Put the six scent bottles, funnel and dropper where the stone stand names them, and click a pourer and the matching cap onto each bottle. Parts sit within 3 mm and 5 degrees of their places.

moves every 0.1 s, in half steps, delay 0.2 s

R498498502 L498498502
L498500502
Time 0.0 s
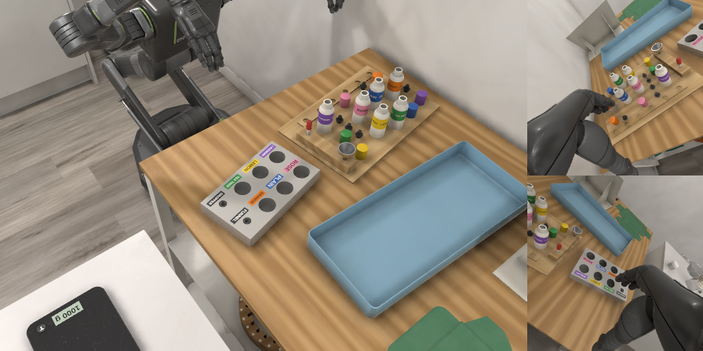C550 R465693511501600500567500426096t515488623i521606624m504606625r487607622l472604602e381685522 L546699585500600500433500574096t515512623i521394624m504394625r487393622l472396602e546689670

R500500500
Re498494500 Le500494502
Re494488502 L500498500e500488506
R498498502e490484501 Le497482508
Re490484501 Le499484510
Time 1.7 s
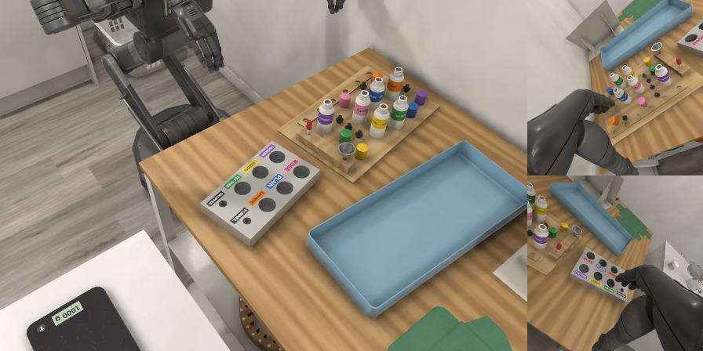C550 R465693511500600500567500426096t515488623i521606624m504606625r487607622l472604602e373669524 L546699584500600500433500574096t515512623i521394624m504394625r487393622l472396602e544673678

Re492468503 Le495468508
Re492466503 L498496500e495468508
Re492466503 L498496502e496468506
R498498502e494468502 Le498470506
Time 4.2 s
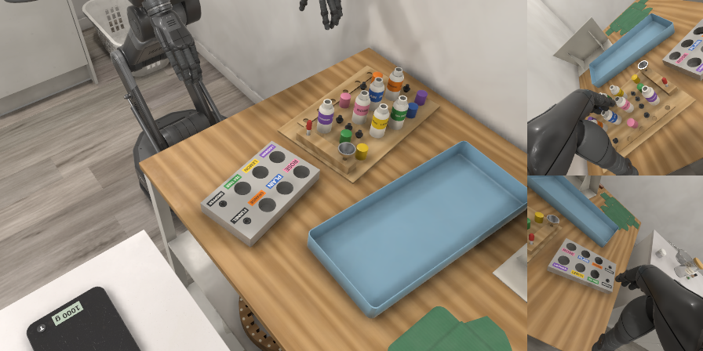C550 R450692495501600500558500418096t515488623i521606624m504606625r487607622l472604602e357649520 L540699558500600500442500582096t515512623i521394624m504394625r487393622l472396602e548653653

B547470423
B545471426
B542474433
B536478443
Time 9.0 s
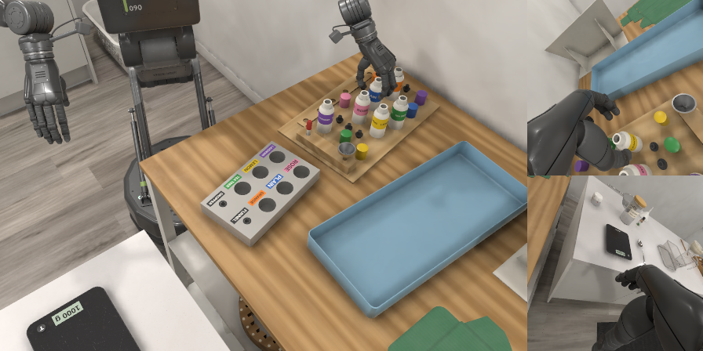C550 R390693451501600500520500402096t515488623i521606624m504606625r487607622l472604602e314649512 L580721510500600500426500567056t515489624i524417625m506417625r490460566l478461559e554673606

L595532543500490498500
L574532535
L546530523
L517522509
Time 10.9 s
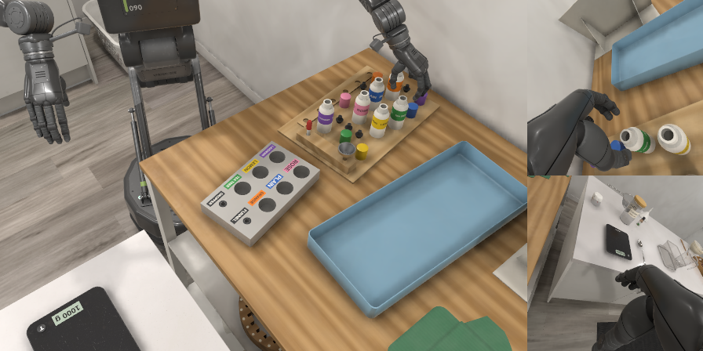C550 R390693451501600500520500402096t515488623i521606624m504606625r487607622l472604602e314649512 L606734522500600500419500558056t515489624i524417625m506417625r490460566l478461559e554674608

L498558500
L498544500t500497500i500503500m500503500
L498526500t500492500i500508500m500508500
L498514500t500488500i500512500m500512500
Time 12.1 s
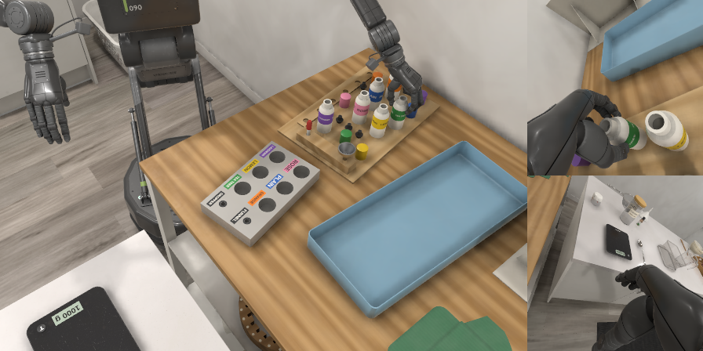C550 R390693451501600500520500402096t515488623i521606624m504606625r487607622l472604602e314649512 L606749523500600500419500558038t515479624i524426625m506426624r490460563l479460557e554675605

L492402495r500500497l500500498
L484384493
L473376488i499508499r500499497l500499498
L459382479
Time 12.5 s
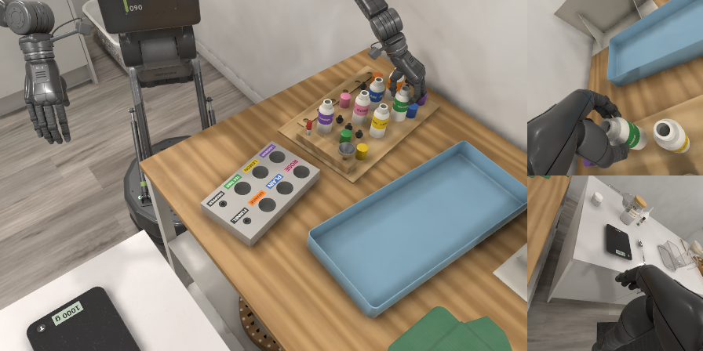C550 R390693451501600500520500402096t515488623i521606624m504606625r487607622l472604602e314649512 L606737523500600500418500558038t515480624i524427625m506427625r490460560l479460554e554675607

L440398466500502500500
L423420455500506500500r499499499l500499498
L406452445500510500500
L396482441500514500500
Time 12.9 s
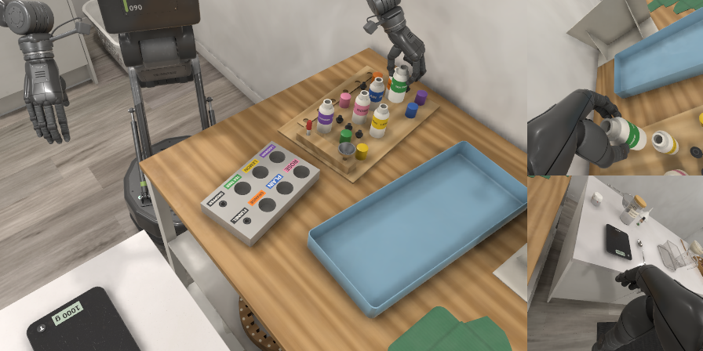C550 R390693451501600500520500402096t515488623i521606624m504606625r487607622l472604602e314649512 L597716518500600500419500559038t515480624i524427625m506427625r490459557l479459552e554673608

L390506438500516500500r500498499
L390516438500518500500
Re500502500 L390522438500520500500e501488454
L392522438500522500500
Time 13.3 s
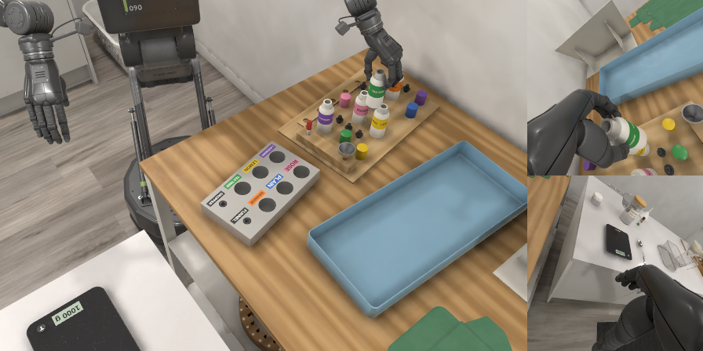C550 R390693451501600500520500402096t515488623i521606624m504606625r487607622l472604602e314649512 L578713506500600500425501566038t515480624i524427625m506427625r490458556l478459551e554672603

L392520438500524500500
L390522438500526502500
L390522440500526502500
L390520440500526502500
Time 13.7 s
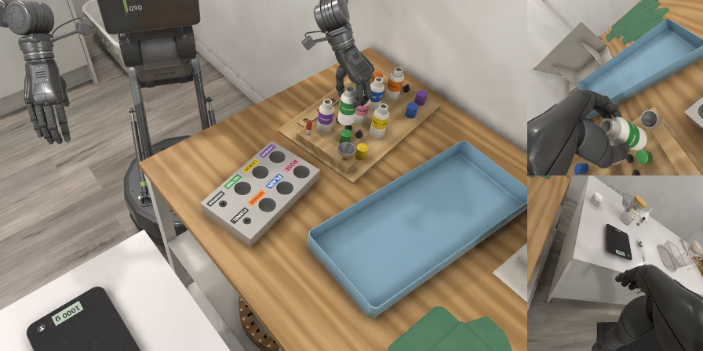C550 R390693451501600500520500402096t515488623i521606624m504606625r487607622l472604602e314649512 L557718494501600500435500576038t515480624i524427625m506427625r490457556l478459551e554670593

L390520440500526500500
L392520440500524500500e483492421
L392522440498524500500
L394522440498522500500
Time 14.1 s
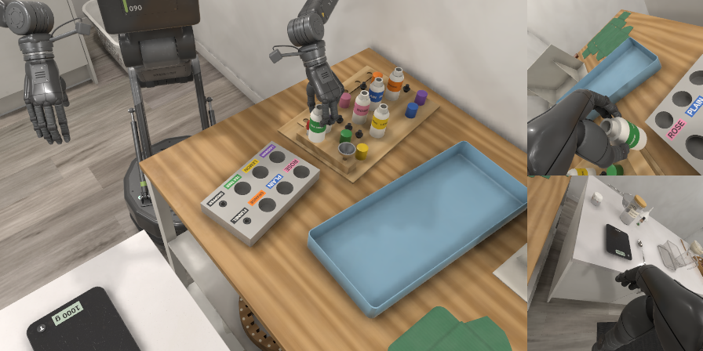C550 R390693451501600500520500402096t515488623i521606624m504606625r487607622l472604602e314649512 L536723482500600500449500586038t515480624i524427625m506427625r490457556l478459551e553670580

L394522440500520500500
L394520440500518500500
L392522440500516500500e452504408
L392524440498514500500e446504410
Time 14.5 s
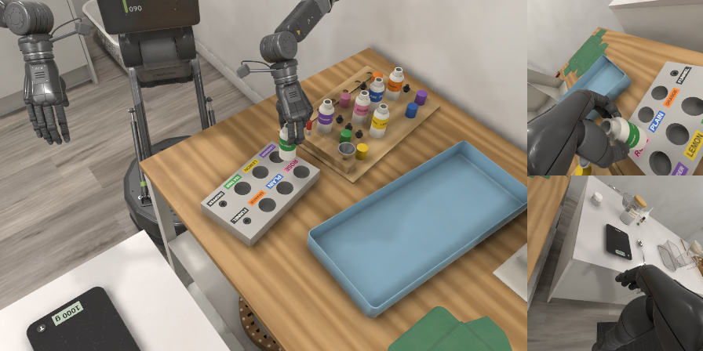C550 R390693451501600500520500402096t515488623i521606624m504606625r487607622l472604602e314649512 L516727470500600500462500593038t515480624i524427625m506427625r490457556l478459551e548670564

L396526443498510500500e440508412
L401530447498506500500e439516422
L431530461500504500500e452518443
L459530479e470518468
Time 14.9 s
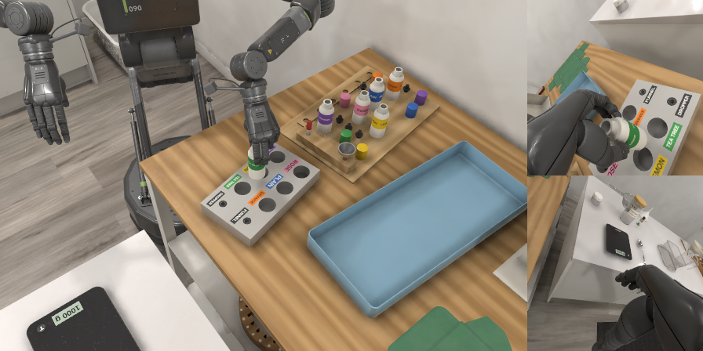C550 R389693451501600500520500402096t515488623i521606624m504606625r487607622l472604602e314649512 L495733459500600500470500596038t515480624i524427625m506427625r490457556l478459551e538671546

L488526495e489516487
L496506500498500502500e496506496
hold
hold
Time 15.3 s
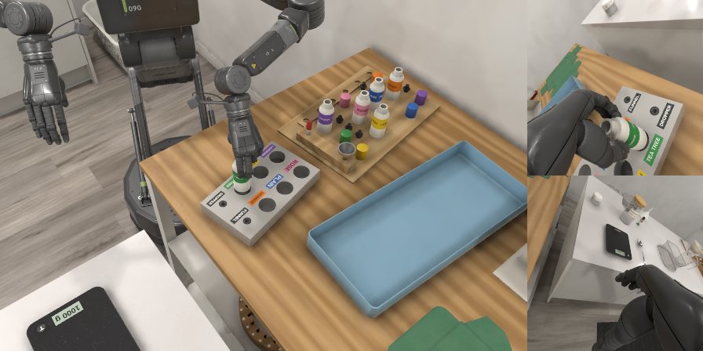C550 R389693451501600500520500402096t515488623i521606624m504606625r487607622l472604602e314649512 L488738454500600500472500596038t515480624i524427625m506427625r490457556l478459551e531674538

hold
L500498502
hold
L504500504
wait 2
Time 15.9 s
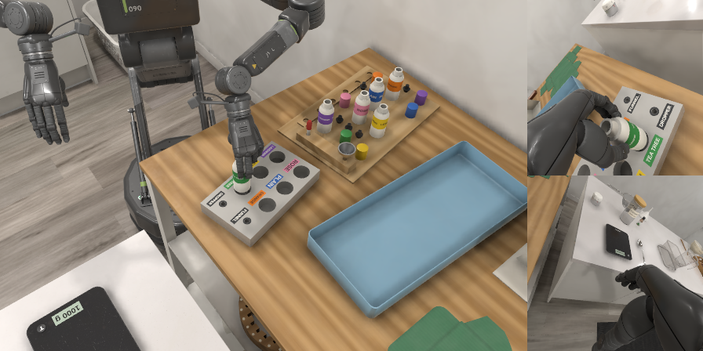C550 R389693451501600500520500402096t515488623i521606624m504606625r487607622l472604602e314649512 L488739454500600500472500596038t515480624i524427625m506427625r490457556l478459551e531674538

hold
L500500500
L500504500500500502500
L500510500
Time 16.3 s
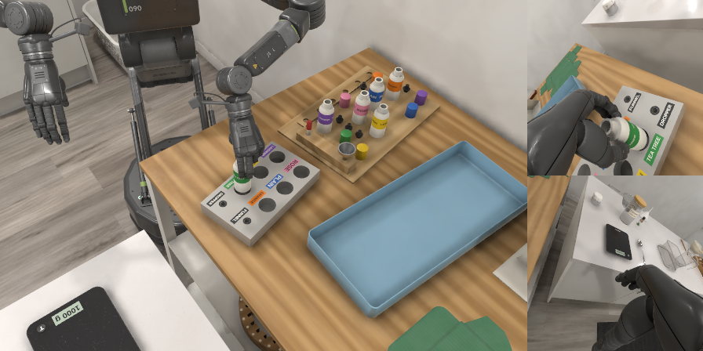C550 R389693451501600500520500402096t515488623i521606624m504606625r487607622l472604602e314649512 L488739455500600500471500596038t515480624i524427625m506427625r490457556l478459551e531675538

L500514502t500483496
L500524502
L500532502
L502536502
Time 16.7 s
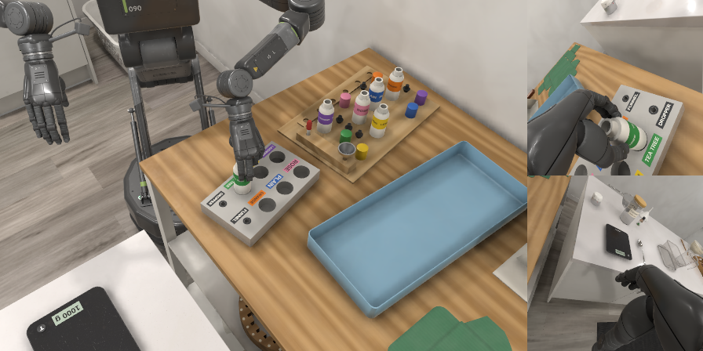C550 R389693451501600500520500402096t515488623i521606624m504606625r487607622l472604602e314649512 L488741454499600500471499596038t515480624i524427625m506427625r490457556l478459551e531676538

L502530502
hold
L500504502
hold
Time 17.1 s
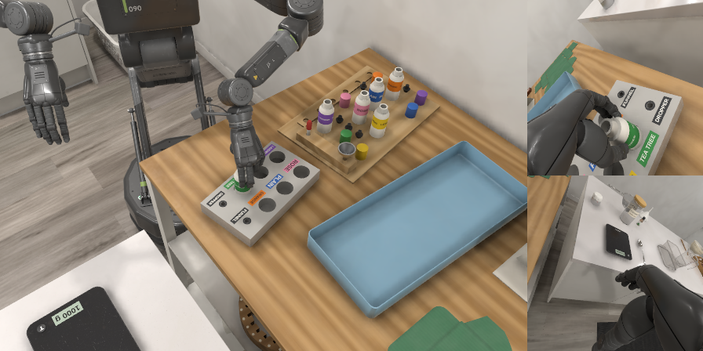C550 R389693451501600500520500402096t515488623i521606624m504606625r487607622l472604602e314649512 L488748454499600500471499596038t514480624i524427625m506426625r490457556l478459551e531679538

hold
L500496502t501492498i500504499m500504499
Lt501500500i500500501m500501500
L500494502t500501500i500499500m500499500
L500490502t500501500i500498500m500498500
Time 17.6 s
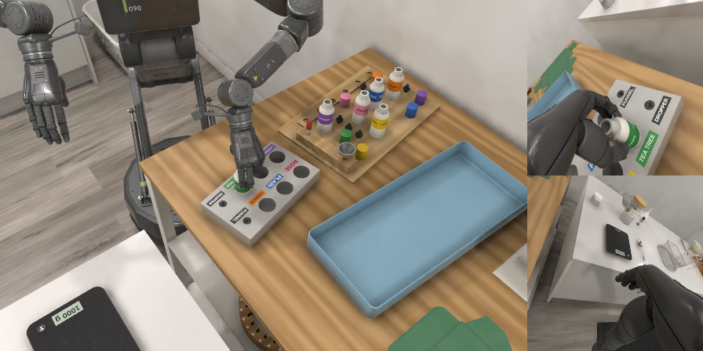C550 R389693451501600500520500402096t515488623i521606624m504606625r487607622l472604602e314649512 L488748454499600500471500596038t514480624i524427625m506426625r490457556l478459551e531680538

L500468502t499501500i500498500m500497500e502480500
L504442504t500499500i499500500m500500499e508466507
L525418516t500505500i500495500m500495500r500501501l500501501e524456526
L550414532500498500500t500507500i500494499m500494500r500500503l501503503e541458547
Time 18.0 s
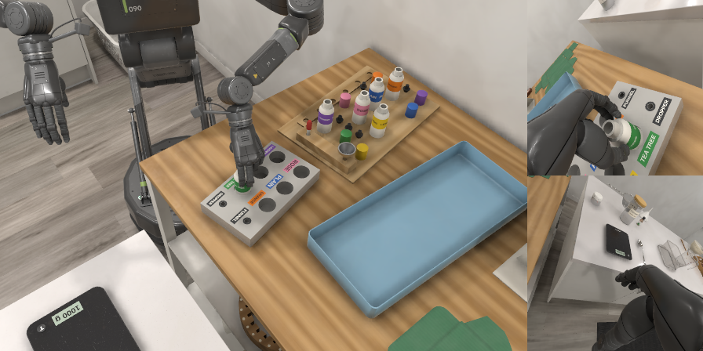C550 R389693451501600500520500402096t515488623i521606624m504606625r487607622l472604602e314649512 L488745454499600500472500596043t514482624i524424626m506424625r490457556l478459551e531679538

L579432548500494500500t500506500r500501504l500502505e554468566
L596456559500492500500i500497500r500502507e559482580
L606480563502488500500l500500502e556494586
L608488564500484500500r500501504l500499503e548496586
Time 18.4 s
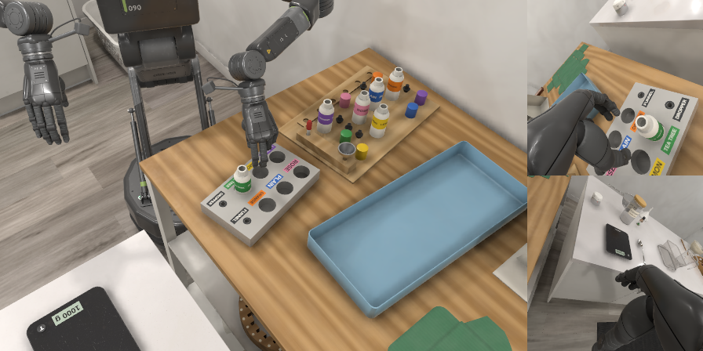C550 R389693451501600500520500402096t515488623i521606624m504606625r487607622l472604602e314649512 L499731460499600500469500595054t514488624i524419625m506418625r490458560l478461554e538671546

L608496564502480498500r500500502
L606496563500480498500r500500502l500499503
L606498563500478500500
L608498564500476500500l501500501
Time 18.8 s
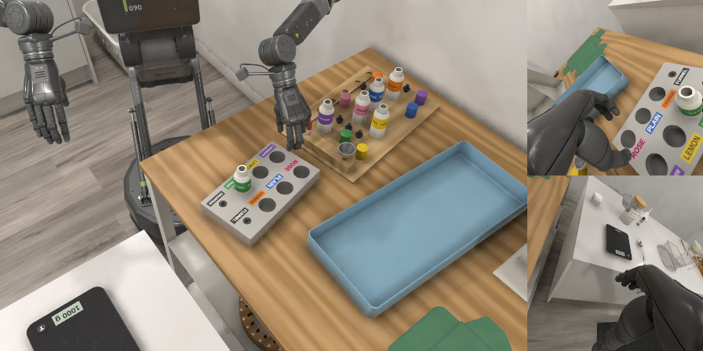C550 R390692451501600500520500402096t515488623i521606624m504606625r487607622l472604602e314649512 L520729472499600500459500591055t514488624i524418625m506418625r490460565l478460558e547670562

L608496564500476500500l501501501
L608498564502476498500
L608498566502476498500
L608498566500476498500
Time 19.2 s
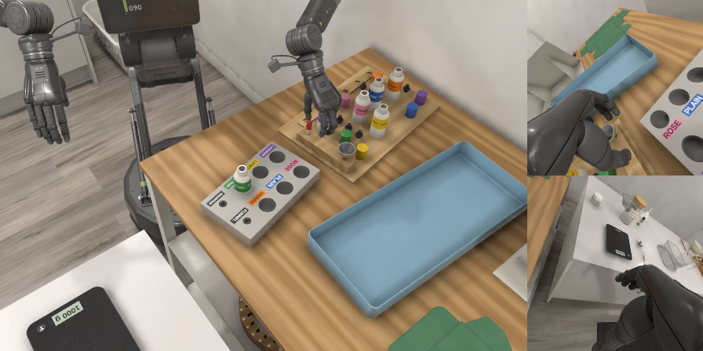C550 R390693451501600500520500402096t515488623i521606624m504606625r487607622l472604602e314649512 L541729484499600499446500584055t514489624i524418625m506418625r490460566l479460559e553672579

L606498563500478500500
L606498563500480500500
L606496563500482500500
L606496563500484498500
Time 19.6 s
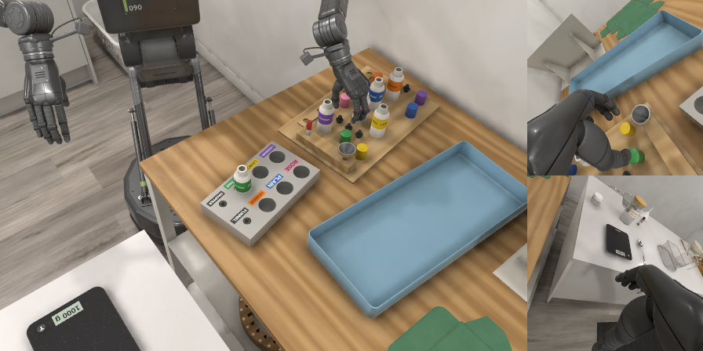C550 R390693451501600500520500402096t515488623i521606624m504606625r487607622l472604602e314649512 L562729497499600500433500574055t514489624i524418625m506418625r490460566l479461560e554673593

L604498561500488498500
L596502557500492498500
L571512543
L542524527
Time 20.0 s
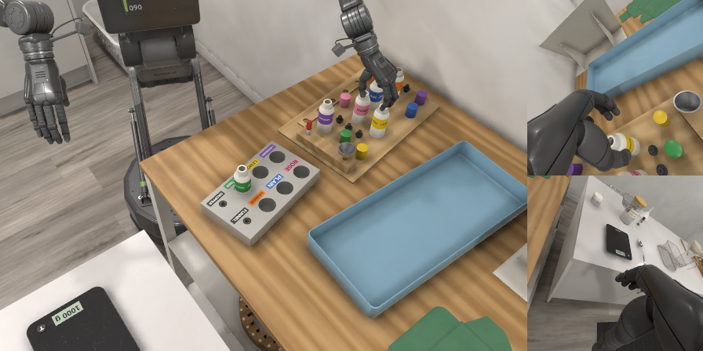C550 R390693451501600500520500402096t515488623i521606624m504606625r487607622l472604602e314649512 L582729509500600500426500568055t514489624i524418625m506418625r490460566l479461560e554674603

L515520511500498500500
hold
L498498500
hold
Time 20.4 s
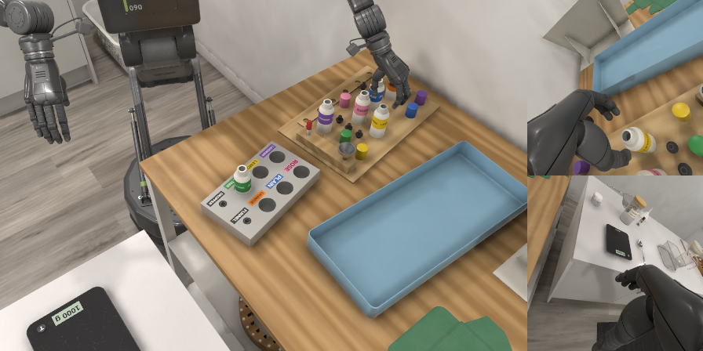C550 R390693451501600500520500402096t515488623i521606624m504606625r487607622l472604602e314649512 L591733514500600500425500566055t514489624i524418625m506418625r490460566l479461560e554674606

hold
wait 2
L496496500
hold
hold
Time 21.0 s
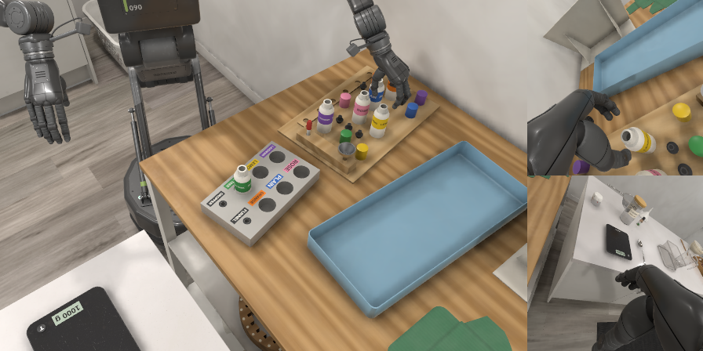C550 R390693451501600500520500402096t515488623i521606624m504606625r487607622l472604602e314649512 L591733513500600500425500566055t514489624i524418625m506418625r490460566l479461560e554674606

L496496500
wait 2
L500510502500494500500
L500526504500486500500
L500550506500484500500
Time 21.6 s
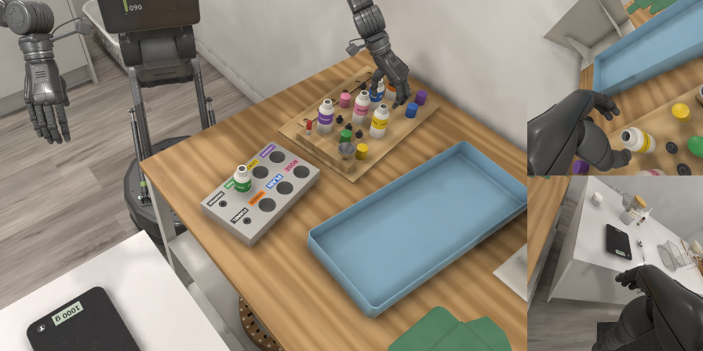C550 R390693451501600500520500402096t515488623i521606624m504606625r487607622l472604602e314649512 L590733513500600500425500566055t514489624i524418625m506418625r490460566l479461560e554674606

L498560504500488498500
L498560502
L498548500t501497500i500503500m500502500
L500532502500498500500t501491500i500508500m500508500
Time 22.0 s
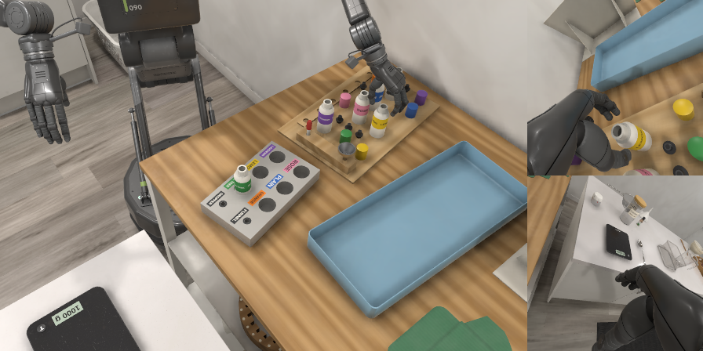C550 R390693451501600500520500402096t515488623i521606624m504606625r487607622l472604602e314649512 L590743514500600500419500559055t514489624i524418625m506418625r490460566l479461560e554675604

L498518502t500488500i500512500m500512500
L496506500t500489500i500511500m500511500
Lt500498500i500501500m500499500l500500499
Lt501491498i499502499m500501499r500500497l500500498
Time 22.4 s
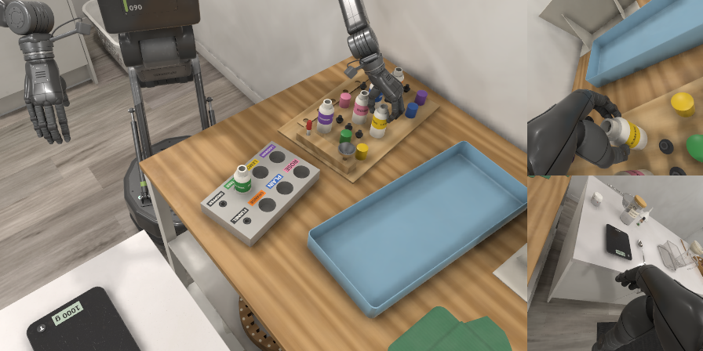C550 R390693451501600500520500402096t515488623i521606624m504606625r487607622l472604602e314649512 L591749514500600500419500558040t515481624i524426626m506426625r490460566l479461560e554676602

Lt502484497i499505499m500504498l501500497
Lt502485497i499507498m500506498r500500497
L498494500t502484497i499510498m500509498r500500497l501499497
L496474500r500500497
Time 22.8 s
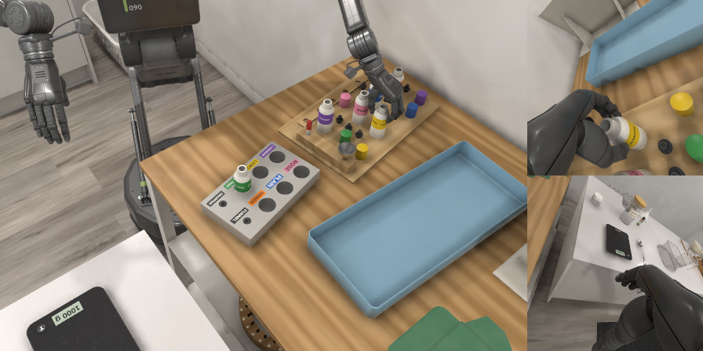C550 R390693451501600500520500402096t515488623i521606624m504606625r487607622l472604602e314649512 L590749514500600500419500558039t515479624i524425626m506425625r490460563l479461557e554676602

L488450495r500500497l500500498
L463432481500502500500t501483497r500500497l500500498
L434430467500504500500
L409442456500508500500r500499497l500499498
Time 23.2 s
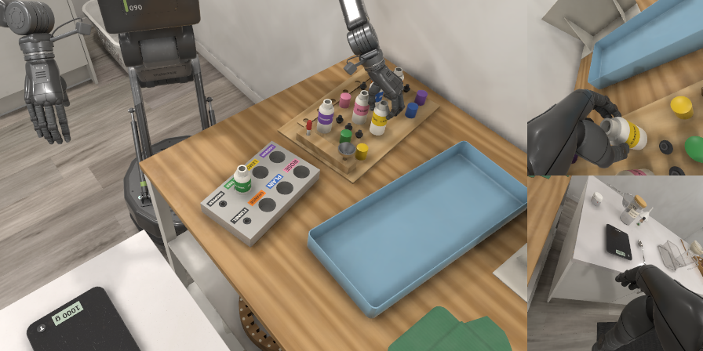C550 R390693451501600500520500402096t515488623i521606624m504606625r487607622l472604602e314649512 L589744513500600500419500558038t515480624i524426625m506426625r490460560l479460555e554675603

L399458451500512500500
L395476449500516500500
L395484449500520500500t502483496r499499499l500499499
L393490448500524500500e501496452
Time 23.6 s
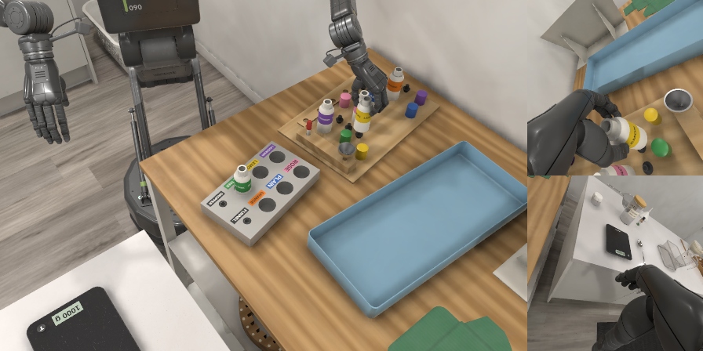C550 R390693451501600500520500402096t515488623i521606624m504606625r487607622l472604602e314649512 L573734505500600500422500563038t515480624i524426625m506426625r490459557l479459552e554675600

L393492446500526500500
L395494447500526500500r500498499l500500499
L393498448500526500500
L391500448500528502500
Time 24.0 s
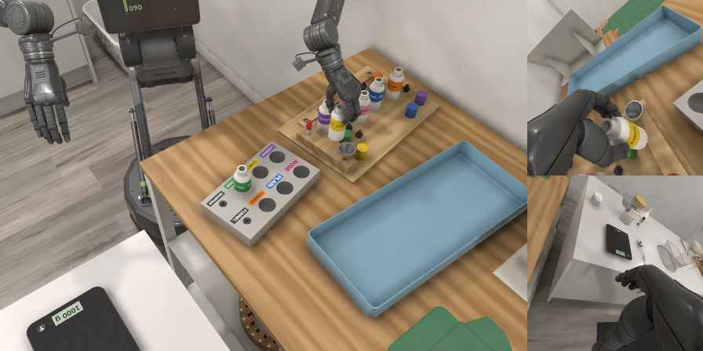C550 R390693451501600500520500402096t515488623i521606624m504606625r487607622l472604602e314649512 L553733495501600500433501574038t515479624i524426625m506426625r490458557l478458552e554674592

L393500448500526502500
L393500448500526500500e485498429
L395500449500522500500e479496422
L393500448500520500500e474498418
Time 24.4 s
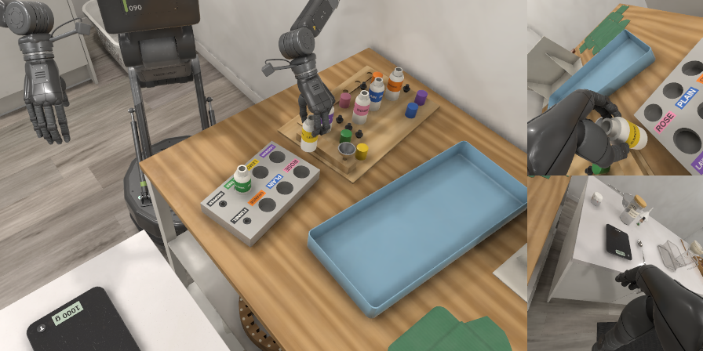C550 R390693451501600500520500402096t515488623i521606624m504606625r487607622l472604602e314649512 L532733484500600500447500585038t515479624i524426625m506426625r490457556l478459551e553675579

L393502448500516500500e468504416
L397504451498514500500e462504415
L405508455498510500500
L432518469
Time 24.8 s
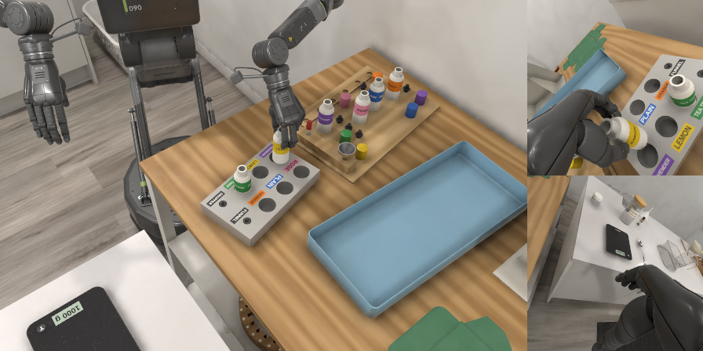C550 R390693451501600500520500402096t515488623i521606624m504606625r487607622l472604602e314649512 L512734474500600501459500591038t515479624i524426625m506426625r490457556l478459551e548675563

L463526485
L488520497
hold
hold
